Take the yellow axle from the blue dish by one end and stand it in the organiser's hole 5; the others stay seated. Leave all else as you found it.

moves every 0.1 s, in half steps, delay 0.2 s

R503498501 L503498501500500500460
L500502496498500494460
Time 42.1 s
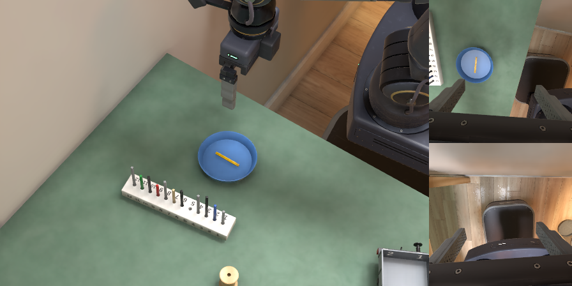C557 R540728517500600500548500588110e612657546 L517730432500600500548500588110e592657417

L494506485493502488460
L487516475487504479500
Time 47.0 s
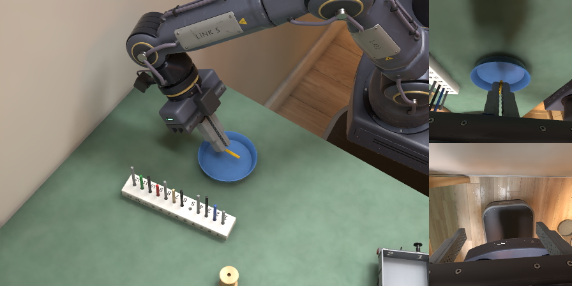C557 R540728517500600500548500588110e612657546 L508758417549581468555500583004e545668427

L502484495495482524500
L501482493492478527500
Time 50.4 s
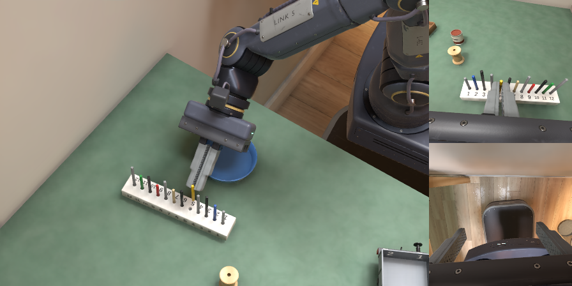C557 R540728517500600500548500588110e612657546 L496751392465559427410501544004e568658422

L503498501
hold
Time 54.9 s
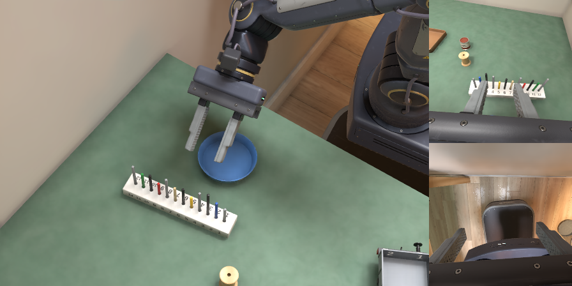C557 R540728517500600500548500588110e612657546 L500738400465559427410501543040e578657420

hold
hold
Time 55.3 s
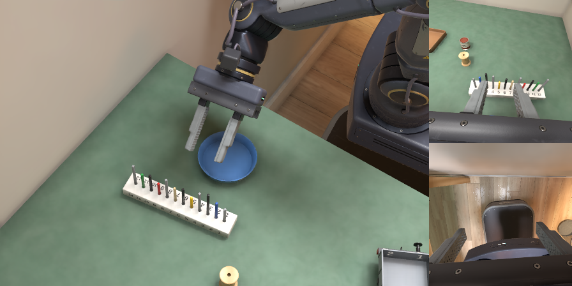C557 R540728517500600500548500588110e612657546 L500738400465559427410501543040e578657420

hold
hold
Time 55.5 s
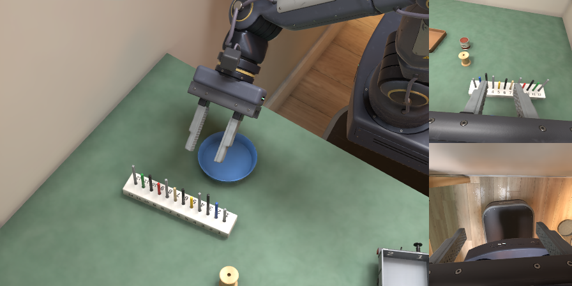C557 R540728517500600500548500588110e612657546 L500738400465559427410501543040e578657420

hold
hold
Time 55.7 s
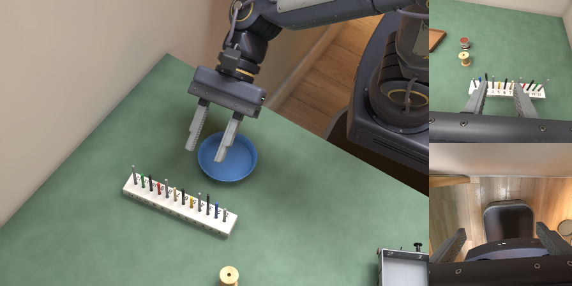C557 R540728517500600500548500588110e612657546 L500738400465559427410501543040e578657420

hold
hold
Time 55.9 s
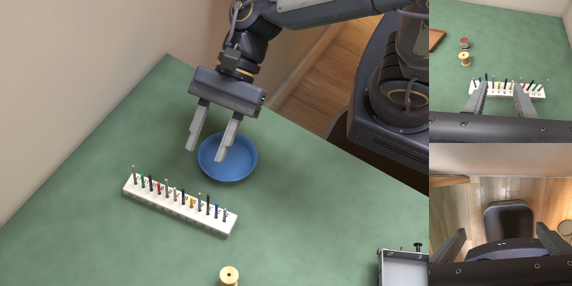C557 R540728517500600500548500588110e612657546 L500738400465559427410501543040e578657420

done
